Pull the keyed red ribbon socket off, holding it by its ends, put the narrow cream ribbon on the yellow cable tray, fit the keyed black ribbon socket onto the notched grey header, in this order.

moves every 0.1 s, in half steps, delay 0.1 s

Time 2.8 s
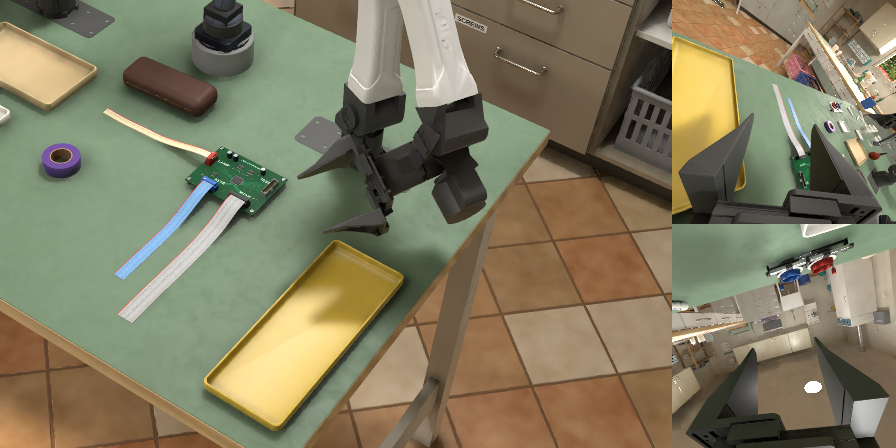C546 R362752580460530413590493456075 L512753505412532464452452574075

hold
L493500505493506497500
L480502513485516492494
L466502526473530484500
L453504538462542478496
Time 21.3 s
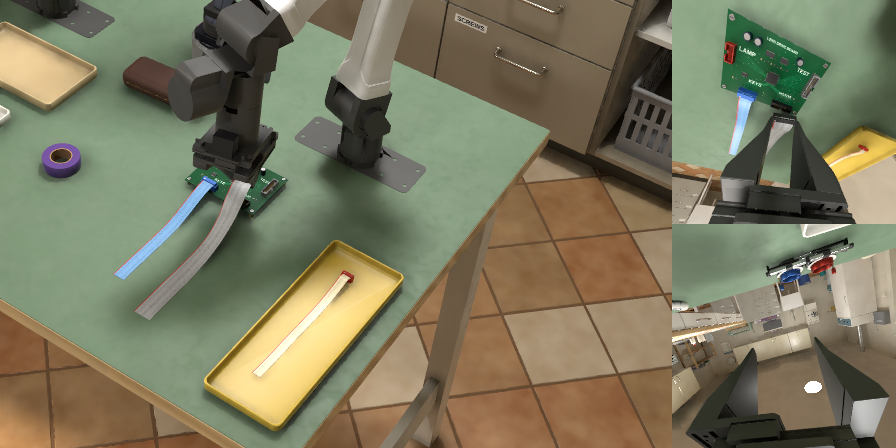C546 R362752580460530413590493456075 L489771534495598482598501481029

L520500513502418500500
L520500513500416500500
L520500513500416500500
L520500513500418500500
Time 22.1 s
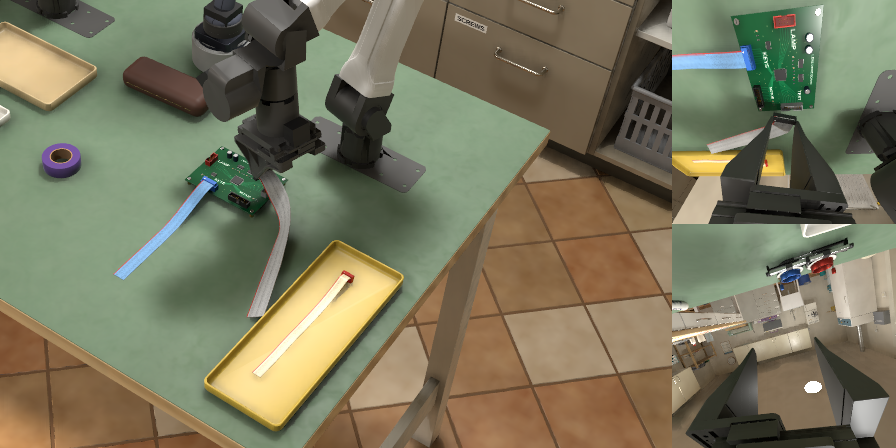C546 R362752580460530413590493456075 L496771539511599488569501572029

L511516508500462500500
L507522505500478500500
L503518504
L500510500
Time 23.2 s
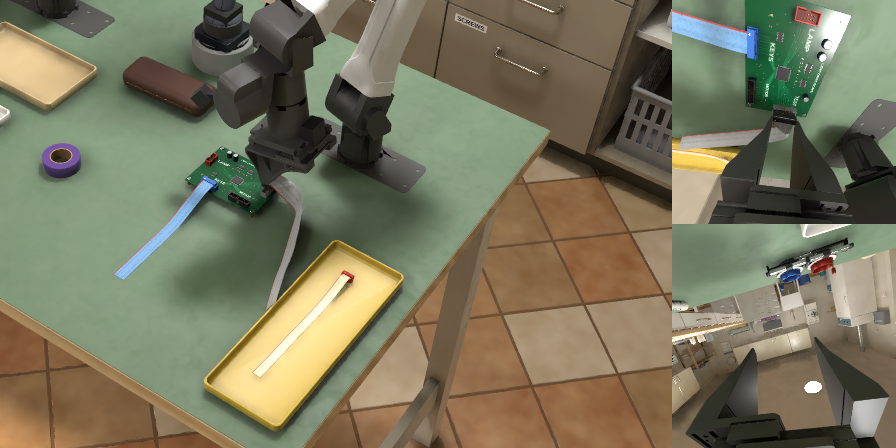C546 R362752580460530413590493456075 L498775540514599491551501586029

L502508500501500504500
L502508500
hold
hold
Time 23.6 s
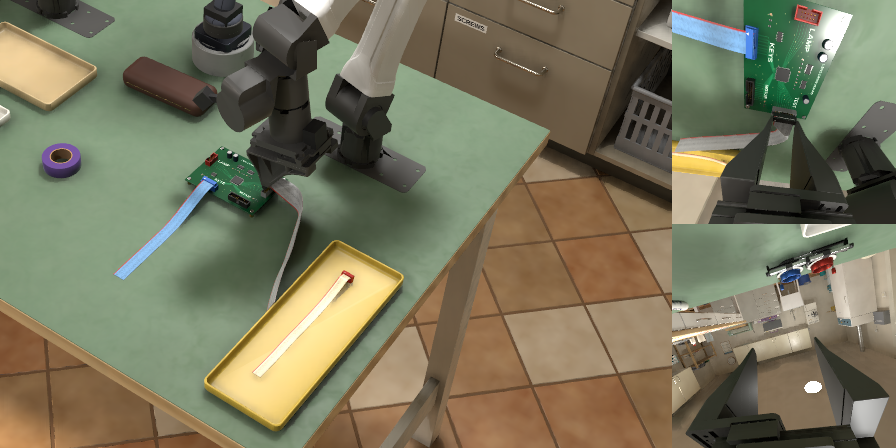C546 R362752580460530413590493456075 L498776540512599491550502586029

hold
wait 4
L500502498
L501504496
L504506497500500498500
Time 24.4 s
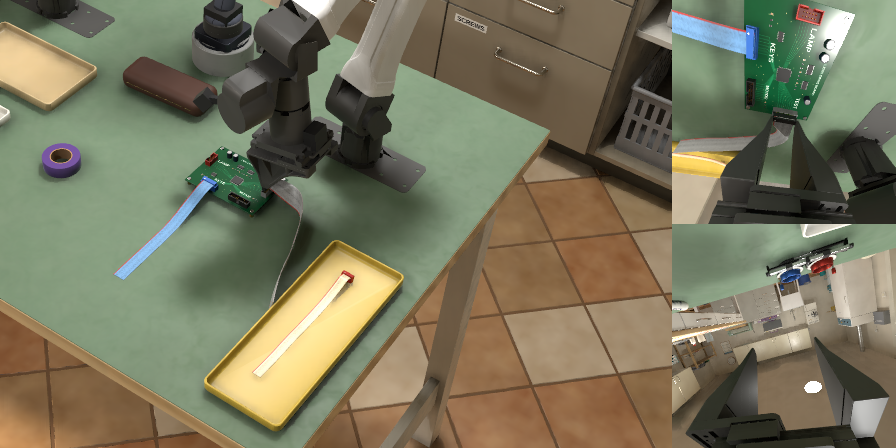C546 R362752580460530413590493456075 L498777540512599491551502586029

L504506499
hold
hold
L504504499
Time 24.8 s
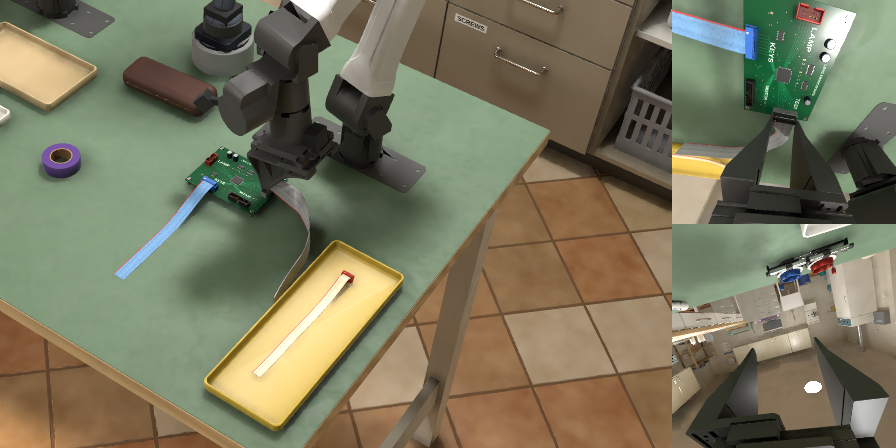C546 R362752580460530413590493456075 L498777540512599491551502586029

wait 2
L510508498499500494500
L516510498499500492500
L518514499498500490500
L520518501498500488500
L520518501
L520516501500500490500
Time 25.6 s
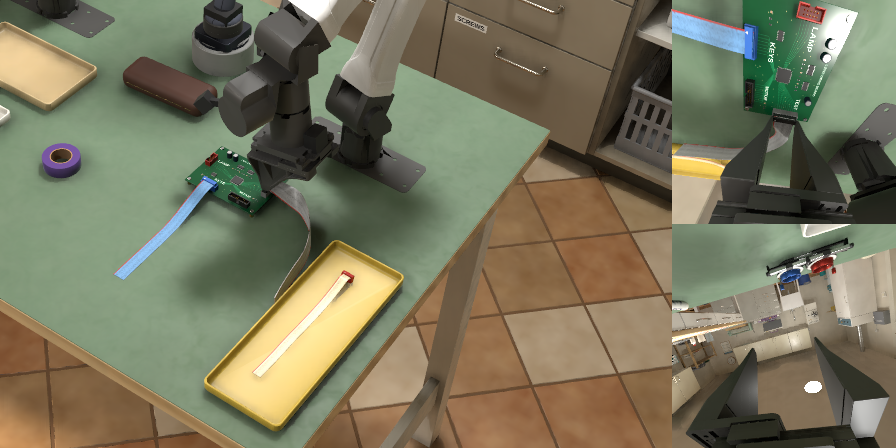C546 R362752580460530413590493456075 L498779540513599491551501586029

L518516501
L517514503501502492500
hold
hold
hold
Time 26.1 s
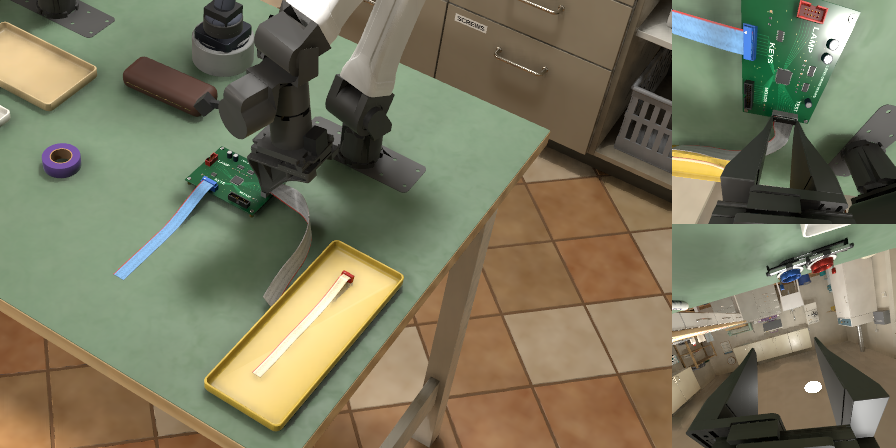C546 R362752580460530413590493456075 L498779540513599492551501586029

L508504499499502494500
L504498497498500498500
L501496496498500498500
L499494496498500500500
L500496498
L500496498
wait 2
L500498498
L500500498498500500515
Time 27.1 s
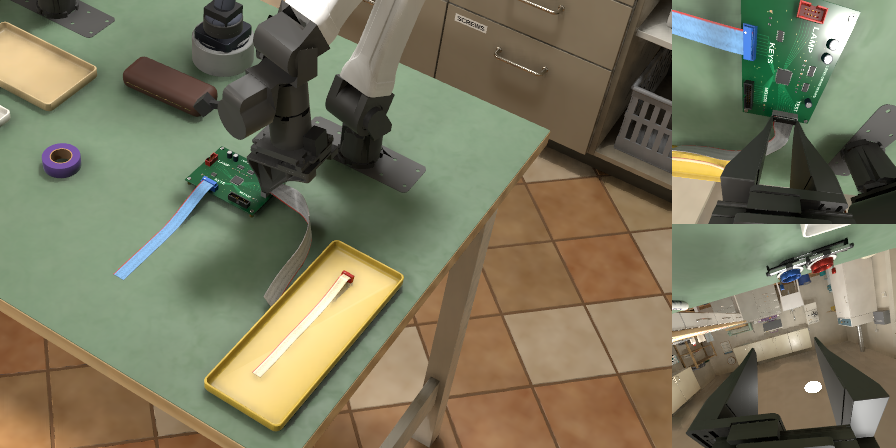C546 R362752580460530413590493456075 L498779540512599491551501586029

hold
hold
hold
L502498500
L502484498
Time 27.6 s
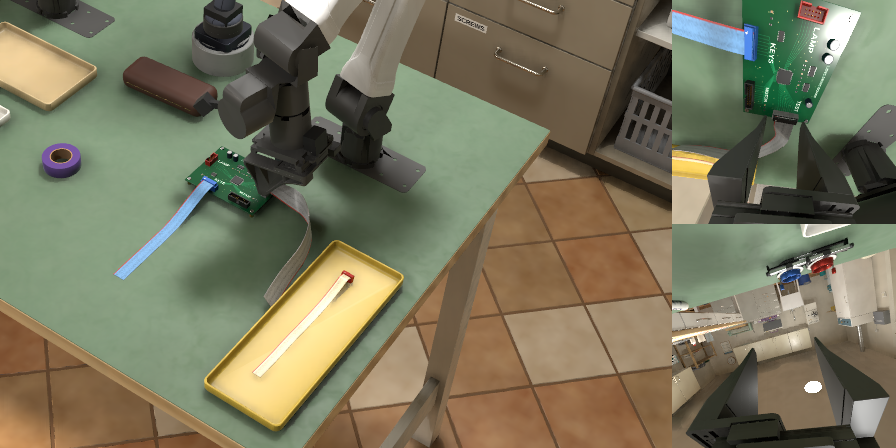C546 R362752580460530413590493456075 L498779540512599491551502586044

L502466498
L502448500
L503436504
L505428507
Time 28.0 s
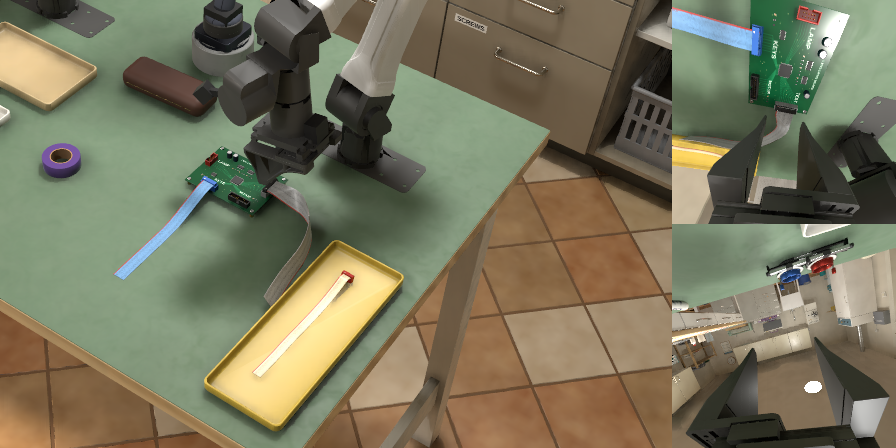C546 R362752580460530413590493456075 L498772539512599491551502586044

L507428509
L509440509
L507456509
L505476505
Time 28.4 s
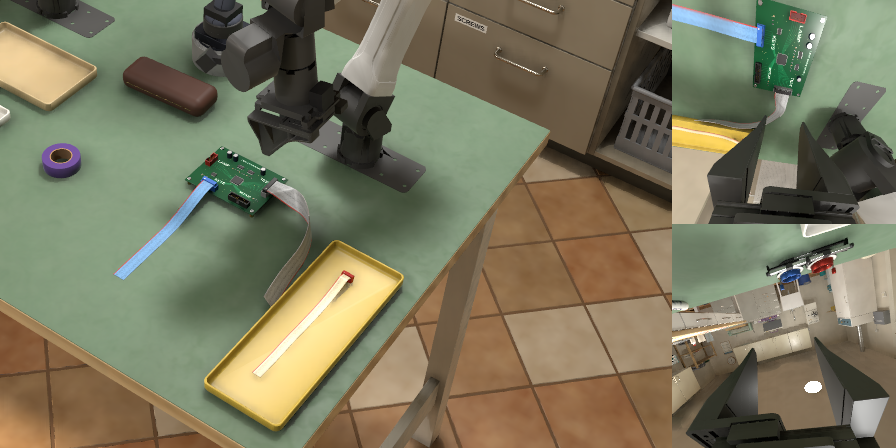C546 R362752580460530413590493456075 L499759541512599491551502586044

hold
L502496500
hold
hold
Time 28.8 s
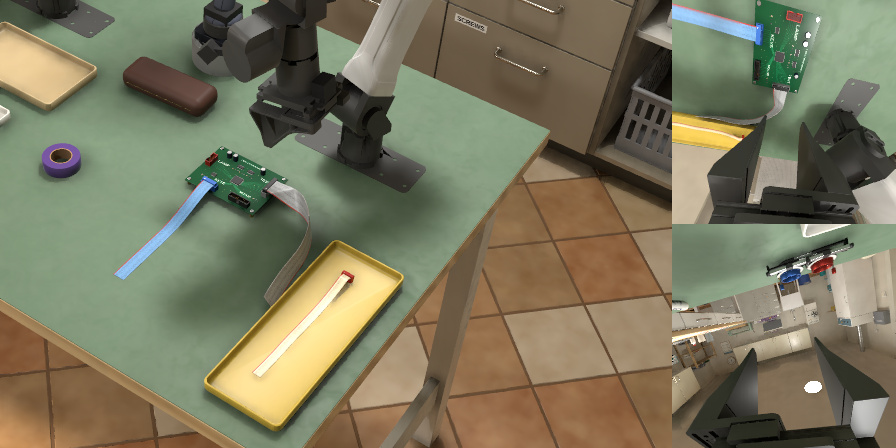C546 R362752580460530413590493456075 L499757542512599491551502586044

hold
hold
hold
hold
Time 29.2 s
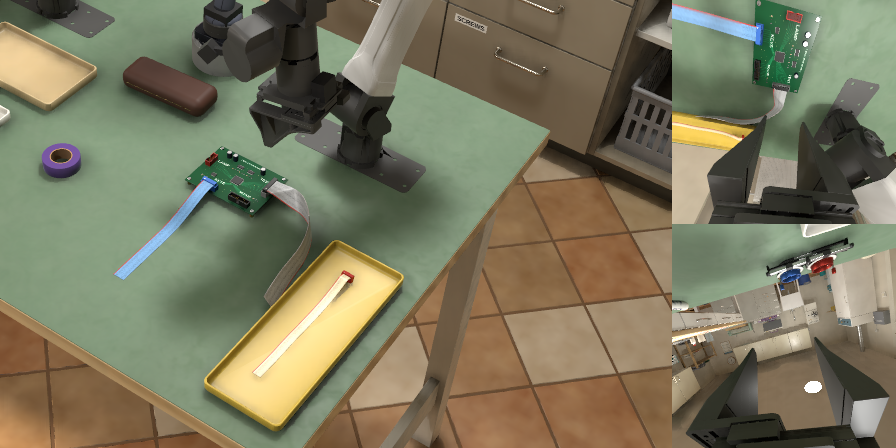C546 R362752580460530413590493456075 L499757542512599491551502586044

hold
hold
hold
hold
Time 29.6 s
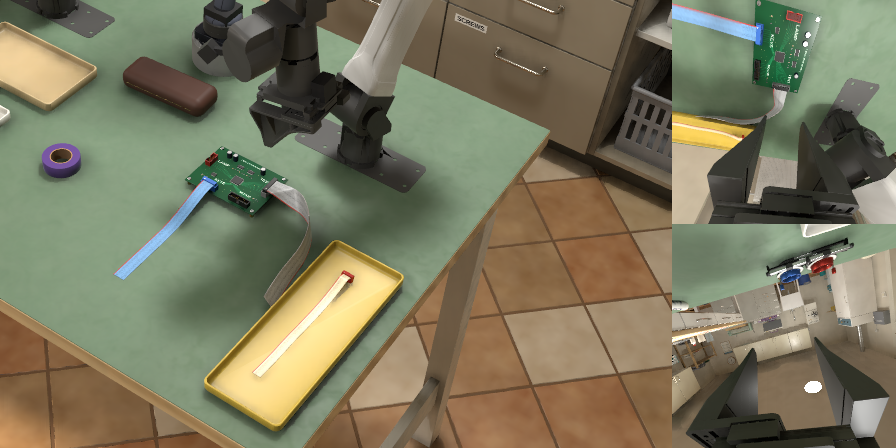C546 R362752580460530413590493456075 L499757542512599491551502586044

done
